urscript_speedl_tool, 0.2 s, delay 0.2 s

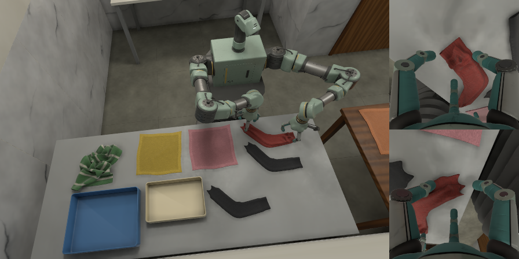R 246 1172 674, 0 100 0, 22 0 98, 80, tips 0 -48 146, 42 24 146, -42 23 146. L 495 1173 598, 0 100 0, 7 0 -100, 80, tips 0 48 147, 41 -24 147, -41 -24 147. Base. Camera 2029, -5 88 48, 100 5 0

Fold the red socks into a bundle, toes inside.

speedl(in_tool([0.008, 0.002, 0.025, 0.00, 0.00, 0.00]), a=5) # right
rq_move(114) # right
set_thumb([0.000, 0.006, 0.000]) # right
set_index([-0.007, -0.006, 0.000]) # right
set_middle([0.012, 0.000, 0.000]) # right
speedl(in_tool([0.051, 0.003, -0.028, 0.00, 0.00, 0.18]), a=5) # left
rq_move(112) # left
set_thumb([0.000, 0.000, 0.000]) # left
set_index([0.000, 0.000, 0.000]) # left
set_middle([0.000, 0.000, 0.000]) # left
set_base([0.000, 0.000, 0.00])
